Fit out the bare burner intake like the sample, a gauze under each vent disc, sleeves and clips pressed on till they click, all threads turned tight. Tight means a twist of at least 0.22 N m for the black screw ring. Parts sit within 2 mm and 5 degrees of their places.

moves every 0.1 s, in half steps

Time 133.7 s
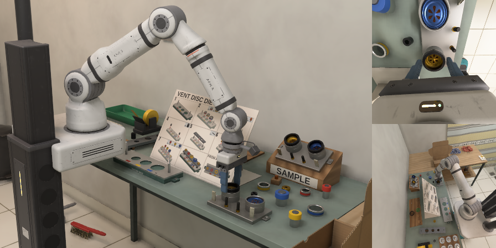C518 R538673613500600500439500421064e485543638

hold
R500498500500500500488
hold
hold
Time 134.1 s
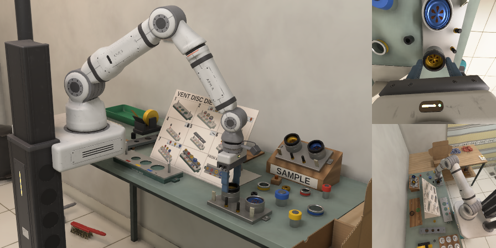C518 R538673613500600500441500419057e485543638

hold
hold
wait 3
R500500500500530500492
R500500500500558500500
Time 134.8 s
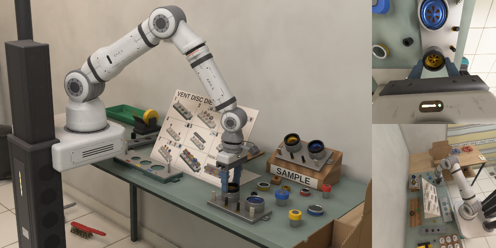C518 R538673613500600500431500428056e485543638

R500500500500570500500
R500500500500570500500
R500500500500572500500
R500500500500570500500
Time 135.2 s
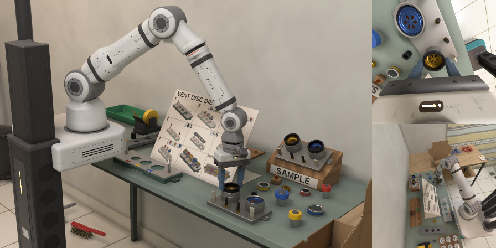C518 R538673613500600500404500471056e485543637

R499500498500558500500
R497500500500546500500
R497500500500540500500
R497500500500538500500
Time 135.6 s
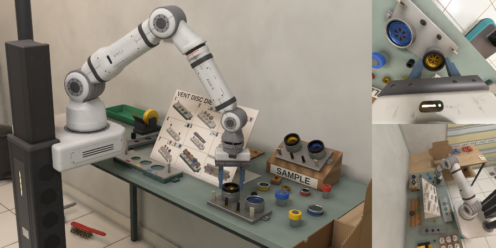C518 R539673613500600500400500504056e485543637

R497500500500538500500
R497500500498538501500
R497500500498538501500
R497500500501538502500
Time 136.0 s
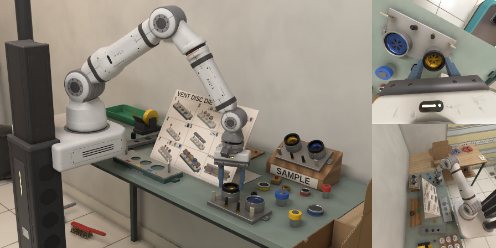C518 R539673613500600500405501531056e485543638

R497500500501538502500
R497500500501538502500
R497500500498538501500
R497500500498538501500
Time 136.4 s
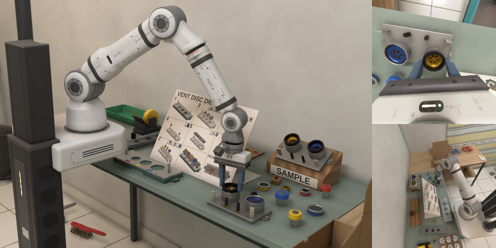C518 R539673613500600500416500555055e485543637

R497500500500538500500
R500500500500498500500
hold
hold
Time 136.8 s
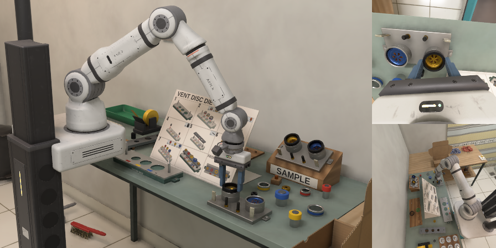C518 R539673613500600500419500558055e485543637

hold
hold
R500500500500496500510
hold
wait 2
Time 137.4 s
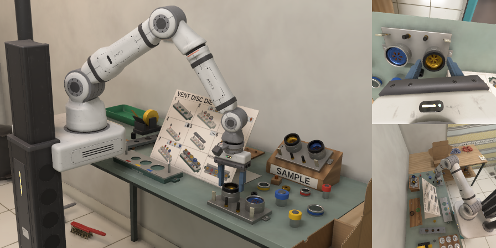C518 R539673613500600500418500557065e485543637

hold
hold
R500482503500498500500
R501462507500494500505
R501440520500482500500
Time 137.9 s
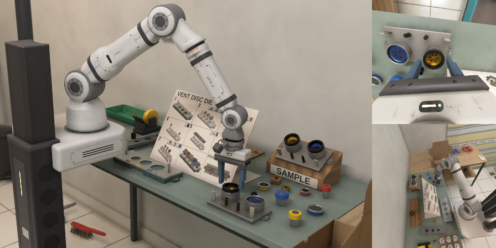C518 R539670614500600500417500555065e484541639

R501430533500470500500
R502424544500462500500
R502426547500460500500
R505426550501460502500
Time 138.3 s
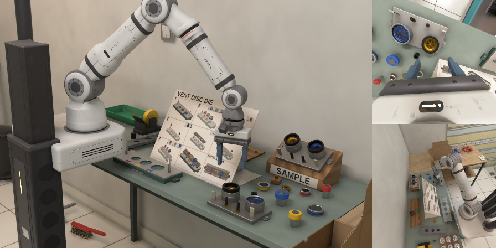C518 R539655622501600499406501533070e477531646

R503428552501462502500
R503428554500462500500
R503430554500462500500
R504430556500462500500
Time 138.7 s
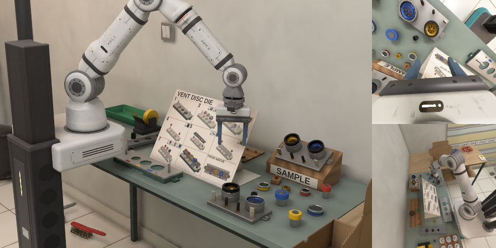C518 R539640633500600499400501506070e470523654

R505432557501460502500
R505434560501460502500
R505436563502462499500
R506438565502462499500
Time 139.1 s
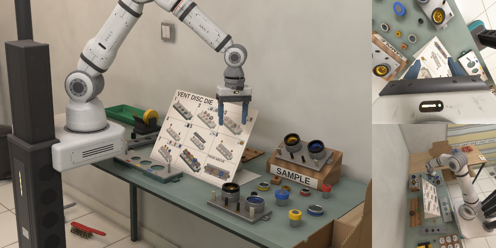C518 R540626646500600500402500478070e464517661

R505442567500462500500
R506448572501462502500
R507452576501462502500
R507458579500460500500
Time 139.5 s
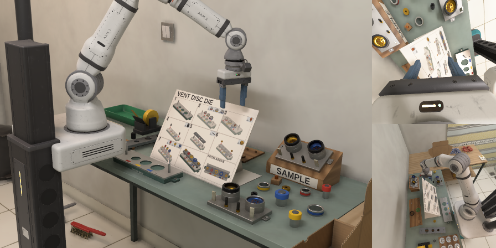C518 R542615660500600500412500452070e460514667

R508464581500460500500
R508474583500462500500
R509480585501462502500
R509490588501462502500
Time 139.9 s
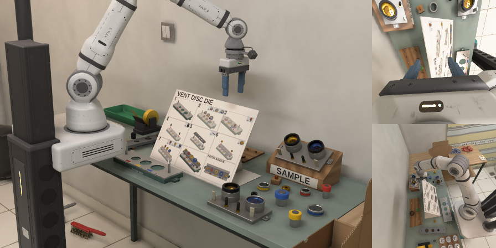C518 R543609678500600499429500430070e459513674

R510498589502462499500
R507508589502462499500
R506516587500460500500
R506524585501460502500
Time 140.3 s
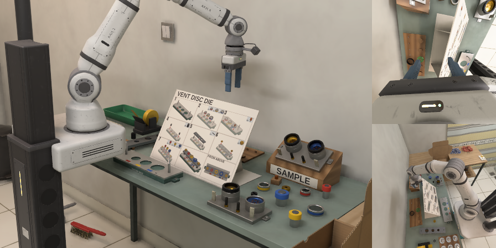C518 R545610696500600499451500413070e461515681

R506530585501462502500
R504536582502462499500
R501542578502462499500
R499550572500462500500
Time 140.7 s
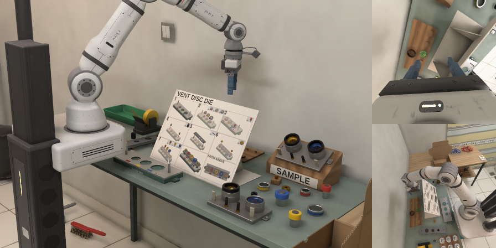C518 R546617713500600500477500403070e466519688

R497556569500462500500
R496560565502460499500
R492562560502460499500
R491566556500462500500
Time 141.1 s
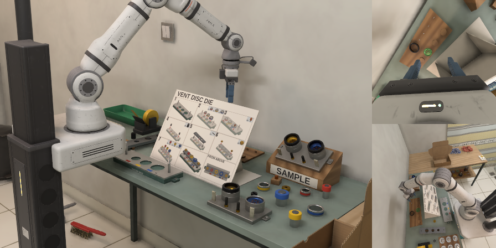C518 R545629727500600500506500400070e471525696

R491568556500462500500
R491570556501462502500
R490570554501462502500
R491570553502462499500
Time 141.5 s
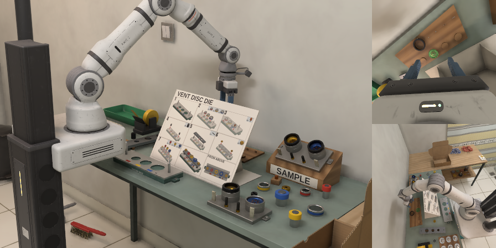C518 R543644738499600500533500405070e476533704

R491570553502460499500
R491570553500460500500
R493574549500462500500
R494576543500464500500
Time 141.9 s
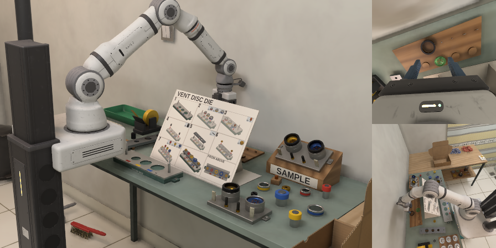C518 R542659749500600499558500418070e480542713

R495574535502464499500
R495560522502470499500
R499544511502480499500
R500522503500490500500
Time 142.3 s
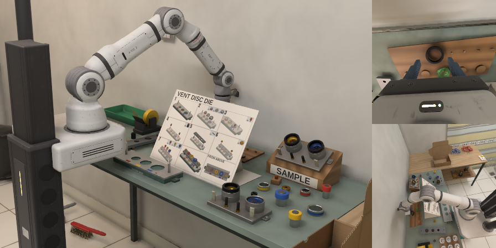C518 R541672755500600500574500432070e483551718

hold
hold
hold
hold
R503520497
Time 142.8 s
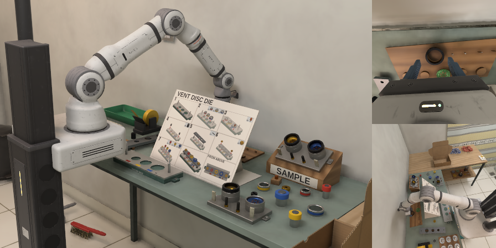C518 R541673755500600499575500433070e484551718

R503538497
R503548497
R503540500
R500524500
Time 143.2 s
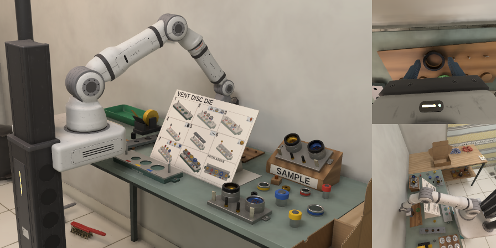C518 R542681754500600499575500433070e487557720

hold
hold
R499500498500500500482
hold
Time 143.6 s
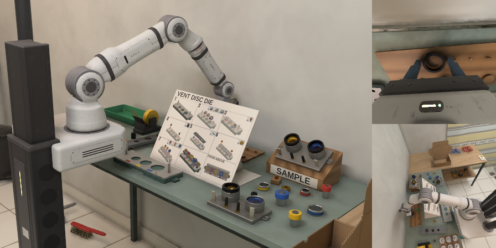C518 R542682754500600499575500433069e487558720

hold
hold
R500498500
hold
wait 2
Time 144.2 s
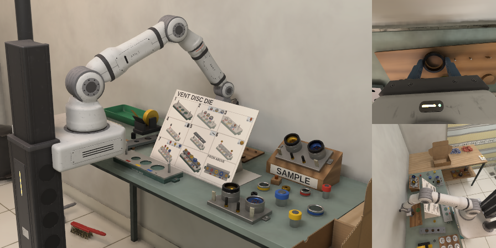C518 R542682754500600499575500433056e487558720

R500480500
R502458499
R507430487500492500500
R517418471501484502500
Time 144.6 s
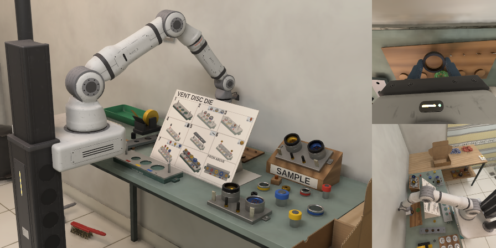C518 R543672753500600500577500436056e485553718

R534420447501478502500
R546434427500476500500
R553448416500476500500
R555454412500474500500
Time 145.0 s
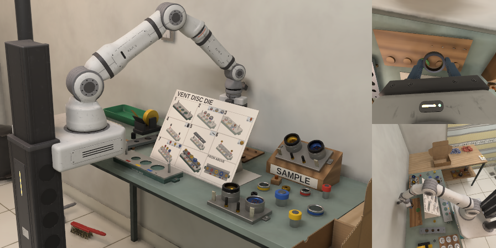C518 R552659738500600500587500450056e485545708

R555460409500474500500
R557464408500474500500
R556468406500474500500
R556470406500474500500
